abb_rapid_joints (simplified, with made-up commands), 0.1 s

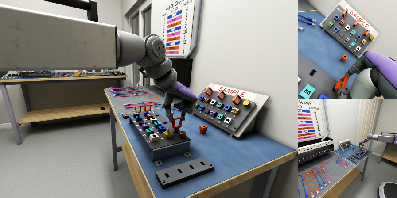R joints -25 89 139 -12 -53 20, 719 296 94, 0 0 -100, 99 16 0, 8, tips 16 27 122, 15 68 123, 7 32 70, -8 29 64, -17 31 57. Torso joints 692. Base. Camera 530 -89 285, 22 93 -29, 97 -23 2
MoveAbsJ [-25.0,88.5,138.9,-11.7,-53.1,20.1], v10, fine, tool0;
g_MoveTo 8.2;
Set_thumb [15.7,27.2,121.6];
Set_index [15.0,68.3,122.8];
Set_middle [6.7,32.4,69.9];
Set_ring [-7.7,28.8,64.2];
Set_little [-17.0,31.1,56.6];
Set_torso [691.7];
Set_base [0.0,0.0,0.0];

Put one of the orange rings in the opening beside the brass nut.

MoveAbsJ [-25.1,88.3,136.4,-12.2,-52.6,19.8], v100, fine, tool0;
g_MoveTo 0.0;
Set_thumb [18.2,51.7,112.6];
Set_index [19.0,43.3,115.8];
Set_middle [6.6,32.8,70.4];
Set_ring [-7.9,29.1,63.0];
Set_little [-16.6,31.1,57.2];
